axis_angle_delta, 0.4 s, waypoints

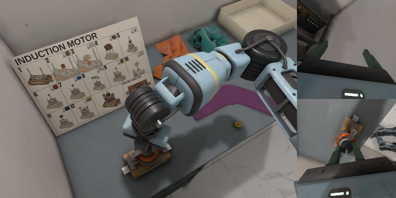R 435 -366 951, 1 1 -100, -98 21 -1, 37. L 171 197 651, 63 -16 -76, 18 98 -6, 110. Base. Camera 400 -170 1507, 8 -54 -84, -99 -15 0

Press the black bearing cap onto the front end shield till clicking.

right position: 0.0 -0.1 -1.2; rotation: 0.02 1.00 0.01 0.5; gripper: 2.4
left position: 0.1 -0.1 0.0; rotation: 0.76 0.66 -0.02 0.1
base: 0.0 0.0 0.0
